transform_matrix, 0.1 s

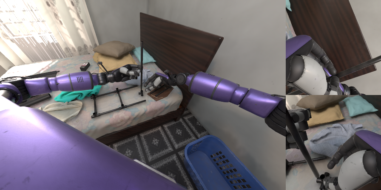R 840 272 82, -37 63 -68, 88 47 -5, 12, tips 26 54 218, 35 108 219, 4 76 130, -17 70 116, -37 68 104. L 815 311 269, 1 -98 21, -99 2 14, 0, tips 29 -65 196, 31 -98 198, 12 -79 110, -18 -75 98, -39 -73 89. Camera 218 33 671, 63 29 -72, 41 -91 -1
right matrix: -0.283 0.883 -0.374 0.840 0.619 0.466 0.632 0.272 0.733 -0.052 -0.678 0.082; gripper: 0.012; thumb: 0.026 0.054 0.218; index: 0.035 0.108 0.219; middle: 0.004 0.076 0.130; ring: -0.017 0.070 0.116; little: -0.037 0.068 0.104
left matrix: 0.141 -0.990 0.015 0.815 0.210 0.016 -0.978 0.311 0.967 0.141 0.210 0.269; gripper: 0.000; thumb: 0.029 -0.065 0.196; index: 0.031 -0.098 0.198; middle: 0.012 -0.079 0.110; ring: -0.018 -0.075 0.098; little: -0.039 -0.073 0.089

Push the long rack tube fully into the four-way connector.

right matrix: -0.274 0.886 -0.373 0.837 0.629 0.459 0.628 0.277 0.728 -0.063 -0.683 0.079; index: 0.034 0.109 0.220; middle: 0.003 0.076 0.130; little: -0.037 0.068 0.105
left matrix: 0.135 -0.991 0.013 0.815 0.206 0.016 -0.978 0.312 0.969 0.135 0.206 0.267; thumb: 0.031 -0.080 0.189; index: 0.034 -0.082 0.189; middle: 0.012 -0.079 0.109; little: -0.038 -0.073 0.089
